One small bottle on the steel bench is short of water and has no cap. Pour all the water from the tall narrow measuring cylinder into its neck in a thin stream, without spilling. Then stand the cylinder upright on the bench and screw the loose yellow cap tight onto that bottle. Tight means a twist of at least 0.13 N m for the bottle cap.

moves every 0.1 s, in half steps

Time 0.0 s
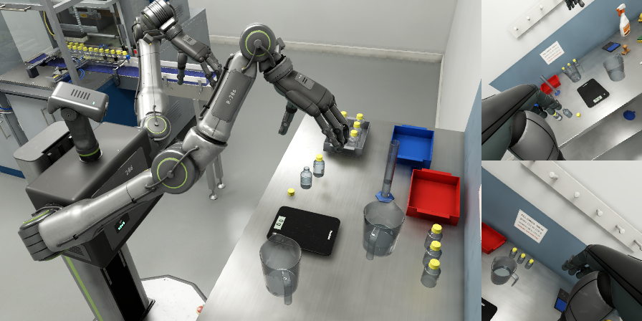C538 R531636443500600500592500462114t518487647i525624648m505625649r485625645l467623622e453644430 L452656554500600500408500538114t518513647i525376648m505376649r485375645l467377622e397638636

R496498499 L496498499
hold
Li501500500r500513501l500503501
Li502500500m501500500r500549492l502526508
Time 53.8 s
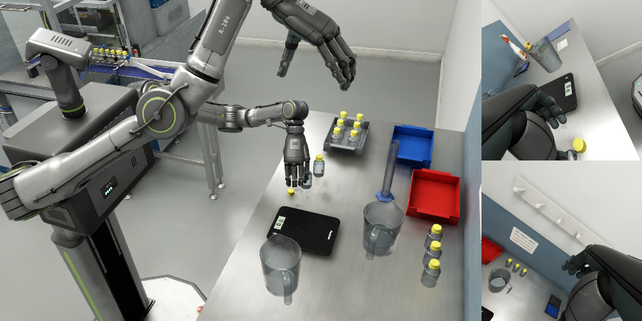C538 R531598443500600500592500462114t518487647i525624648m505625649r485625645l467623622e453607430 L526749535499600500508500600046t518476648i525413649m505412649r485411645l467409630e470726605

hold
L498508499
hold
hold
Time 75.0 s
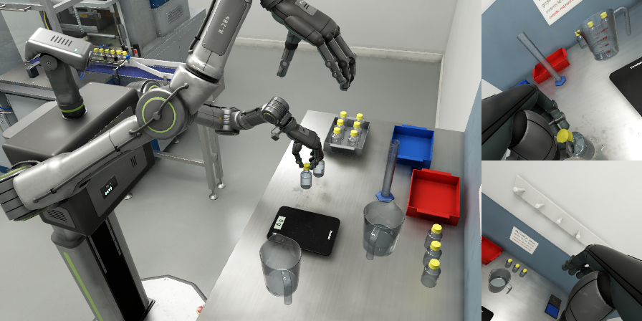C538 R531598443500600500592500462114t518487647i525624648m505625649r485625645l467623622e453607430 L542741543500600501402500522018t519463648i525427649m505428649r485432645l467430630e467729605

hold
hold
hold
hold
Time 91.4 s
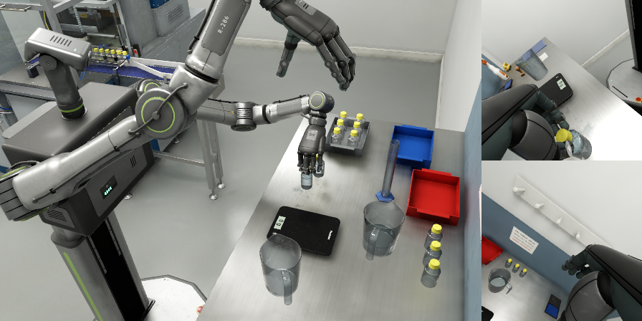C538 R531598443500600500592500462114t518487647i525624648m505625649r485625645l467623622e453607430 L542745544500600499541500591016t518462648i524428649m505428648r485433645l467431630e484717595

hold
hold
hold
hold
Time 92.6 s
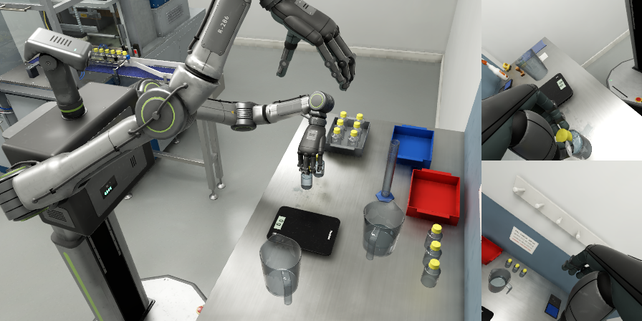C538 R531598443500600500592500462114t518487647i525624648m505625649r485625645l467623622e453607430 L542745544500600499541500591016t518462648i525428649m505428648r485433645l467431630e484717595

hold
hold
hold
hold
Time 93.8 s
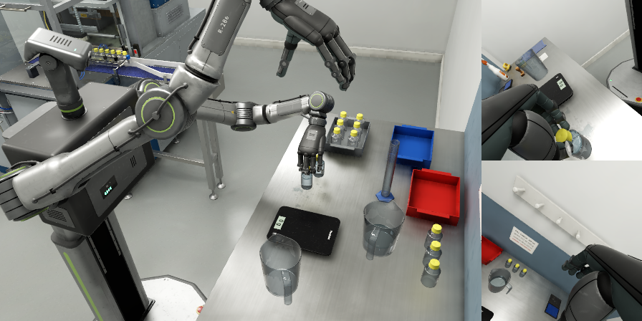C538 R531598443500600500592500462114t518487647i525624648m505625649r485625645l467623622e453607430 L542745544500600499541501591016t517462648i526428649m504428649r485433645l467431630e484717595

hold
hold
Lt502476492
hold
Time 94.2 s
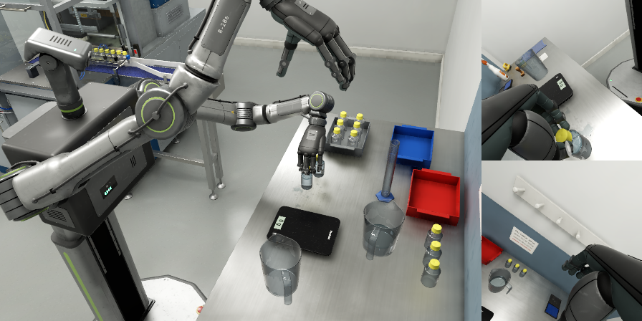C538 R531598443500600500592500462114t518487647i525624648m505625649r485625645l467623622e453607430 L542745544501600499541501591016t518462648i526428649m504428649r485433645l467431630e484717595

hold
hold
hold
hold
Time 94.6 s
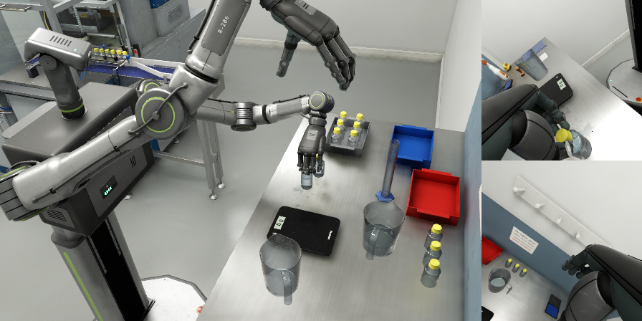C538 R531598443500600500592500462114t518487647i525624648m505625649r485625645l467623622e453607430 L542745544501600499541501591016t518462648i526428649m504428649r485433645l467431630e484717595

hold
hold
hold
hold
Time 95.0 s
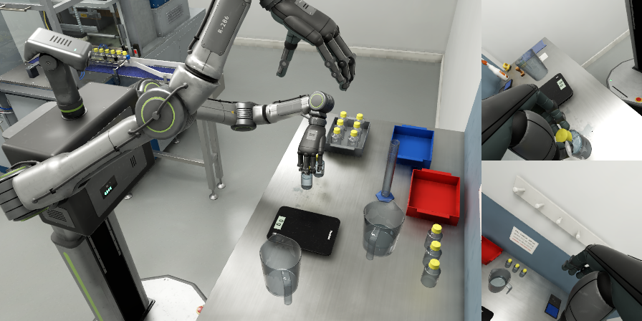C538 R531598443500600500592500462114t518487647i525624648m505625649r485625645l467623622e453607430 L542745544501600499541501591016t518462648i526428649m504428649r485433645l467431630e484717595

hold
hold
R503510495502498499500 L498506501
R514522492506496498500t500502501i500498501m500498500r500498500l500499501 L498500501
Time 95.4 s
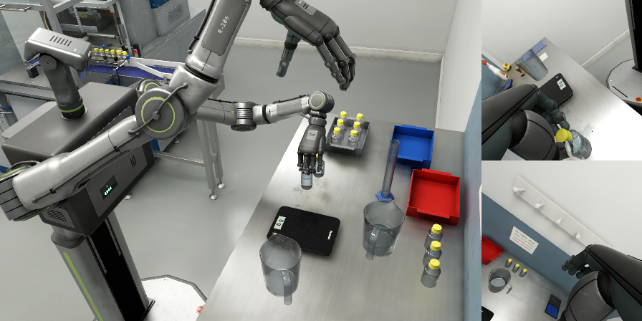C538 R531598443500600500592500462114t518487647i525624648m505625649r485625645l467623622e453607430 L542745544501600499541501591016t518462648i526428649m504428649r485433645l467431630e484717595

R531544483512490499500t500503501m500499500 L499490496502498501500
R547564476518486497500t500511503i500494502m500496501r500497500l500498501 L501476489502494501500
R560588469524482497500t500502500i500498500m500497500 L505456474502484499500
R567604465529480494500t500505501i500498500m500499500r500496500l500497501 L512436453502472499500
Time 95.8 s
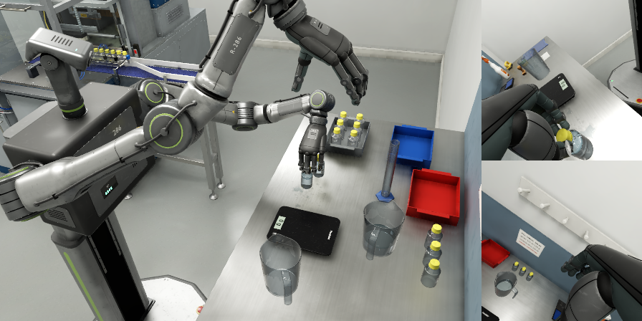C538 R539608440500600508595502468107t518495649i525619650m505621650r485622645l467621624e457615424 L542742542500600500538500592016t518461648i526427649m504427649r485433645l467431630e485716595

R568618460535480492500t500513502i500495501m500498500l500498501 L517428425502454499500
R566626461539480491500t500500499i500499500m500498500l500501500 L522428399502442499500
R561632458543482490500t500497498i500498499m500496499r500497500l500500501 L524440371500432500500t503477492i498515495m501509496
R555636460546482487500t500497500i500501500m500499500r500496500l500498501 L525452352499428498500
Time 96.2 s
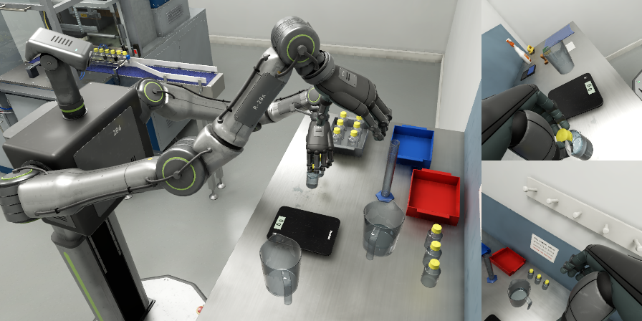C538 R550627435502596528598504480102t518498649i525616650m505618649r485618645l466620624e461633413 L546732528499600502510498599016t518461648i525427649m504427649r485433645l467431630e489715589

R546638456550486486500t500516501i500492501m500495500l501495502 L523462338498424499500
R537642454552488486500t500502499i500498499m500497500l500499500 L523466330497424497500
R527642449554492485500t500496498i500500499m500495500r500497500l499500500 L524468325497424497500
R516642446556496484500t500494498i500500499m500495500r500496500l499500500 L524468325499424496500
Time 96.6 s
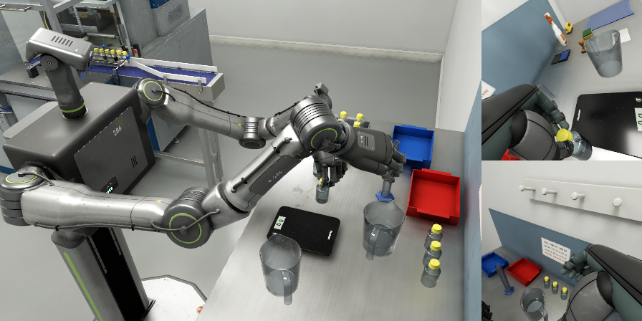C538 R558650429506584554599500489094t518501648i525613649m505614649r485614645l468612628e461658399 L551726501499600501468499595017t519461648i525427650m505427649r485433645l467431630e493721568

R504640441558500484500t500502500i500499500m500499500r500496500 L523470328499424498500
R494636435560502485500t500513501i500494501m500498500r500495500l500499501 L522470332499424498500
R483630430560506485500t500502500i500498500m500497500r500498500 L519470335499426498500
R472626429558510486500t500501500i500497500m500495500r500496500l500499501 L516470342499426498500
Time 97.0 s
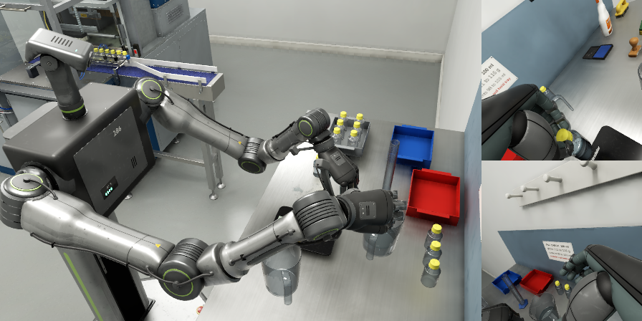C538 R560672420512562578599496488084t518507649i525609650m505610649r485609645l467610629e454685388 L556722474499600500431499572017t519461648i525427650m505427649r485433645l467431630e493723536

R460622424558514486500i500498499m500495500 L509470352501424498500
R451620420557516488500t500502500i500497500m500495500r500496500l500497501 L502468367501420498500
R442616417557518490500t500503500i500496500r500497500l500498501 L495468385503416497500
R437610414556522491500t500506500r500496500l499498500 L489466401501414498500
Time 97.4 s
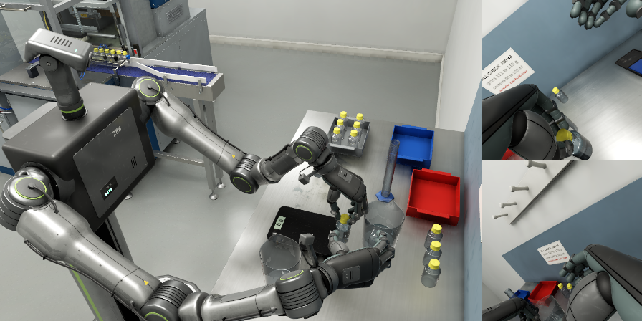C538 R554690408523533592597494478080t518507648i525605649m505604649r485605645l468606630e439711380 L558717451498600499406499535017t519461648i525427650m505427649r485433645l467431630e488718507

R434604419550522492500t501518499i500490500m500495499 L486466413502412499500
R437598430544522494500t500499500i500499500m500497500r500498500l500499500 L486466419502410499500
R450586456536518496500t500497500i500498500m500498501r500498500l500498500 L484466421504412499500
R467574484527514499500t500495500i500499500m500498501r500497500l500497500 L485468425504416499500
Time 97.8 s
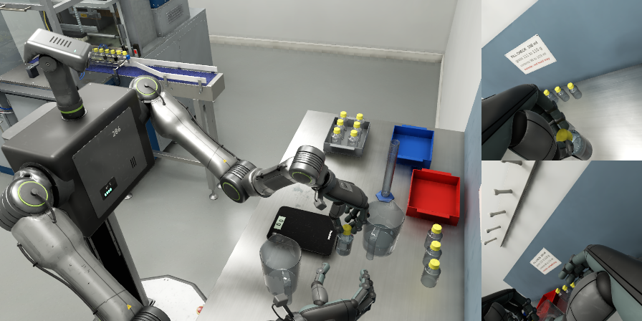C538 R544706395535507593594498465071t518512648i525601649m505601649r485602645l467604630e422730378 L556712437498600499401498486017t519461648i525427650m505427649r485433645l467431630e483706487

R488558516516508500500m500498500 L488470433503424497500
R504546536t500499500i500500499r500499500 L488474443501432498500
R513536546t500499500r500499500l500499500 L492476455501442498500t501477492
R515528546t500504500i500498500m500498500 L492478463501452498500
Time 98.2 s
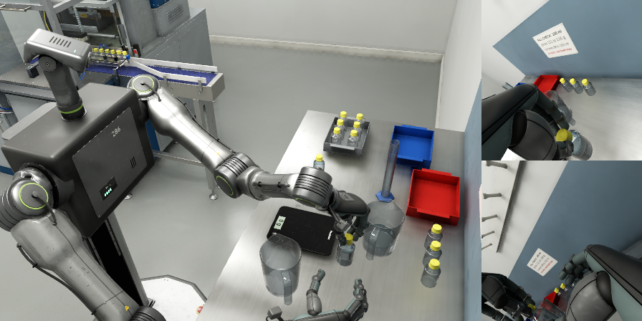C538 R544714399538500592592500462070t518511648i525599649m505599649r485599645l467601630e419736383 L554708425499600500415499448017t519461648i525427650m505427649r485433645l467431630e481687474

R513524538t500501500i500498501m500499500 L494480471501460498500
R509518531t500501500m500499500 L492484477499468498500
R506512523 L491486484500474500500
R503506518 L492490492500480500500
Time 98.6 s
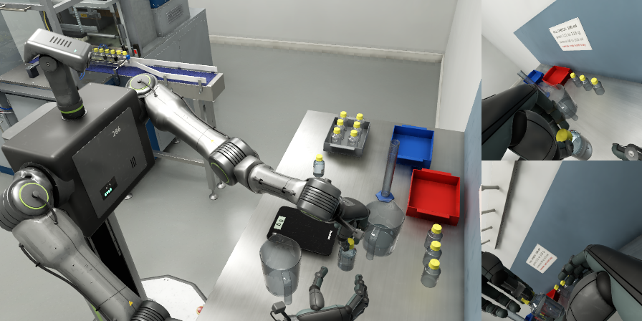C538 R546718404538500592592500462066t518513648i525597650m505597649r485599645l467601630e420737387 L554706420500600500427500431017t518461648i525427650m505427649r485433645l467431630e480669468

L492490500500486500500
L490492507
L491496511498496499500
Le498488499
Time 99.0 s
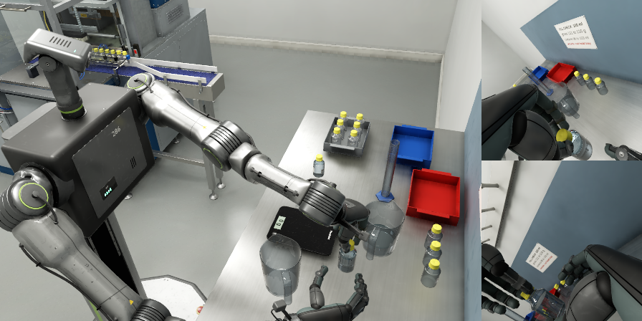C538 R546719405538500592592500462066t518513648i525597650m505597649r485599645l467601630e420737388 L553704419500600501432500427017t518461648i525427650m505427649r485433645l467431630e477655465

L493500512e500490500
L493498510500500500500e495480497
Le495472495
hold
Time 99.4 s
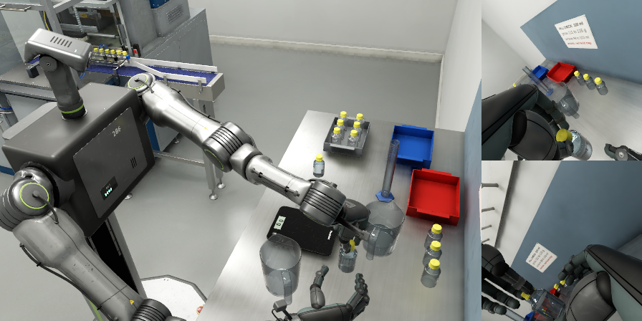C538 R546719405538500592592500462066t518513648i525597650m505597649r485599645l467601630e420737388 L554705419500600500432500426017t518461648i525427650m505427649r485433645l467431630e477655465

hold
L493498512
hold
R499498504
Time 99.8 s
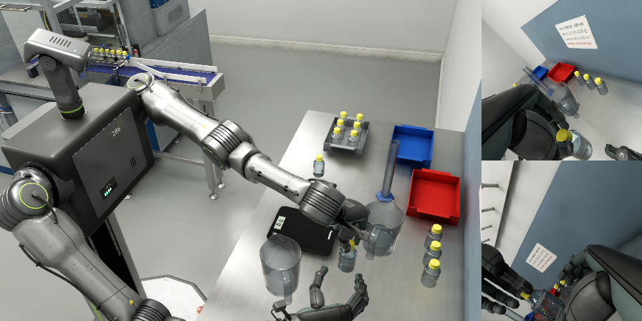C538 R546719405538500592592500462066t518513648i525597650m505597649r485599645l467601630e420737388 L554705419500600500432500426017t518461648i525427650m505427649r485433645l467431630e477654465

R497496505
R496494507
Lt500477492
L491498511
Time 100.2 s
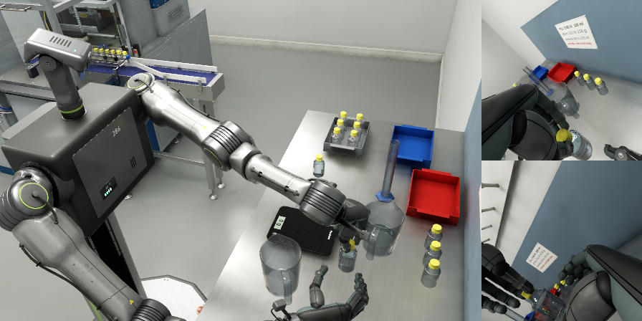C538 R546719405538500592592500462066t518513648i525597650m505597649r485599645l467601630e420737388 L554705419500600500432500427017t518461648i525427650m505427649r485433645l467431630e477655465

Le499492498
hold
hold
hold
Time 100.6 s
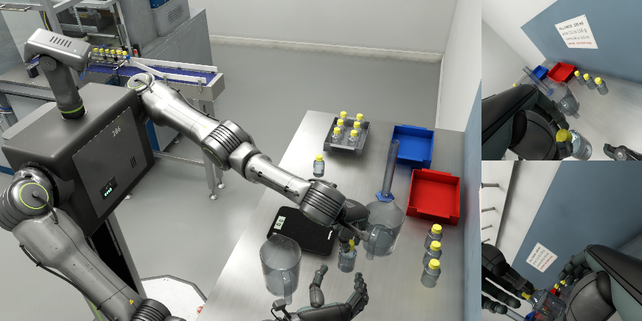C538 R546719405538500592592500462066t518513648i525597650m505597649r485599645l467601630e420738388 L554705419500600500432500426017t517461648i524427650m505427649r485433645l467431630e477654465

hold
hold
hold
hold
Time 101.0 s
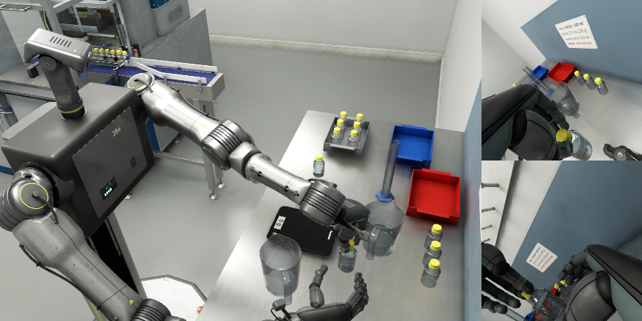C538 R546719405538500592592500462066t518513648i525597650m505597649r485599645l467601630e420738388 L554705419500600500432500426017t517461648i524427650m505427649r485433645l467431630e477654465

hold
hold
hold
hold
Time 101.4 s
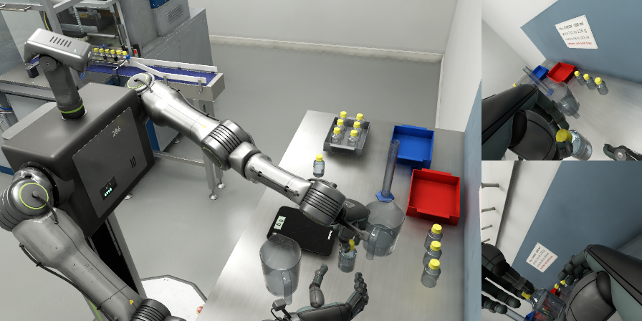C538 R546719405538500592592500462066t518513648i525597650m505597649r485599645l467601630e420738388 L554705419500600500432500426017t517461648i524427650m505427649r485433645l467431630e477654465

hold
hold
hold
hold
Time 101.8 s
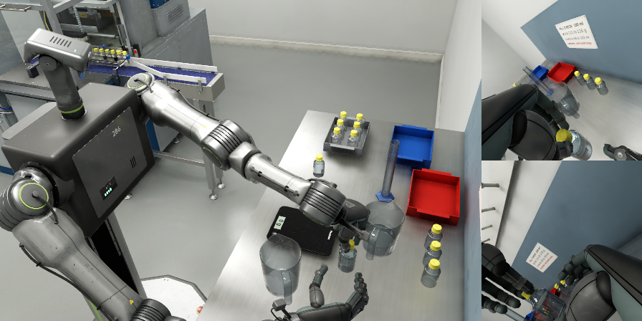C538 R546719405538500592592500462066t518513648i525597650m505597649r485599645l467601630e420738388 L554705419500600500432500426017t517461648i524427650m505427649r485433645l467431630e477654465

hold
Lt502478492
hold
hold
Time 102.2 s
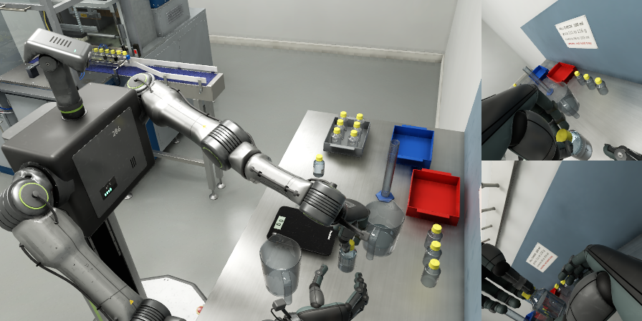C538 R546719405538500592592500462066t518513648i525597650m505597649r485599645l467601630e420738388 L554705419500600500432500426017t517462648i524427650m505427649r485433645l467431630e477654465

hold
hold
hold
hold
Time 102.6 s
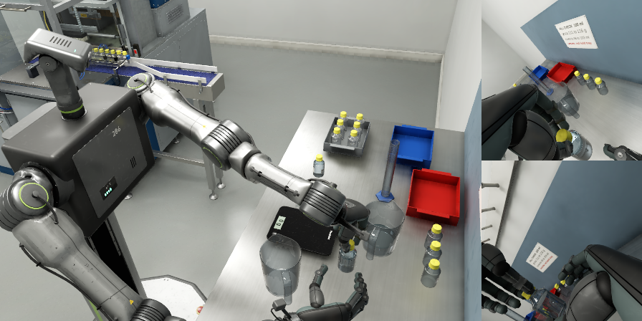C538 R546719405538500592592500462066t518513648i525597650m505597649r485599645l467601630e420738388 L554705419500600500432500426017t517462648i524427650m505427649r485433645l467431630e477654465

hold
hold
hold
hold
